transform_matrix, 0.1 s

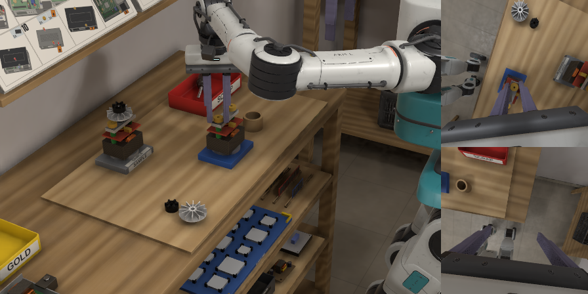R 355 -153 205, 0 0 -100, 0 -100 0, 128. L 487 264 126, 0 0 -100, 89 45 0, 26. Base. Camera -198 1517 955, 40 -74 -54, -89 -46 -3
right matrix: 1.000 -0.001 0.000 0.355 -0.001 -1.000 0.000 -0.153 0.000 0.000 -1.000 0.205; gripper: 0.128
left matrix: -0.451 0.893 -0.004 0.487 0.893 0.451 0.002 0.264 0.004 -0.003 -1.000 0.126; gripper: 0.026
base: 0.000 0.000 0.000

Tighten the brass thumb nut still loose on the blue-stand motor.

left matrix: -0.449 0.893 -0.004 0.487 0.893 0.449 0.002 0.264 0.003 -0.003 -1.000 0.126; gripper: 0.011
